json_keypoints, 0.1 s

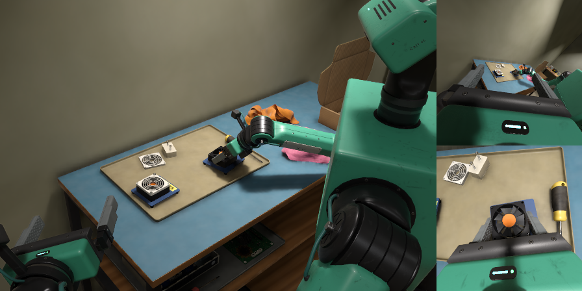R 495 -435 41, 63 -22 -74, -32 -95 0, 74. L 499 350 415, 35 -93 -7, -88 -35 33, 110. Base. Camera 163 742 853, 24 -81 -53, -95 -32 5
{"right": {"points": [418.9, -409.2, 130.5, 509.8, -390.6, 41.1, 479.8, -479.7, 41.5]}, "left": {"points": [457.1, 462.3, 423.2, 442.2, 327.3, 436.4, 556.0, 373.1, 393.3]}, "base": [0.0, 0.0, 0.000]}

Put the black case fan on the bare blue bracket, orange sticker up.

{"right": {"points": [418.3, -409.1, 125.7, 508.3, -393.0, 36.3, 480.3, -476.8, 36.7]}, "left": {"points": [457.0, 462.3, 423.1, 442.1, 327.3, 436.3, 555.9, 373.1, 393.3]}, "base": [-0.1, -0.2, 0.000]}
